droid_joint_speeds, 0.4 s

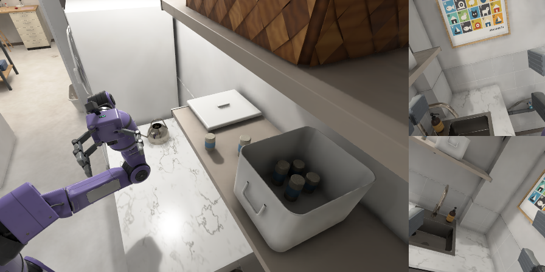R joints 47 76 72 134 -70 92 17, 297 -270 20, 83 55 -8, 55 -79 28, 128. L joints 63 71 52 114 -72 98 12, 380 311 49, 70 -70 -13, -71 -71 -3, 128. Torso joints 493. Camera 733 18 476, -26 72 -65, 94 35 1

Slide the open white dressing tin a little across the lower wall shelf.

[0.00, 0.00, 0.00, 0.00, 0.00, 0.00, 0.00, 0.00, 0.11, 0.48, -0.67, -0.11, -0.56, -0.38, 0.24, 0.00, 0.001]
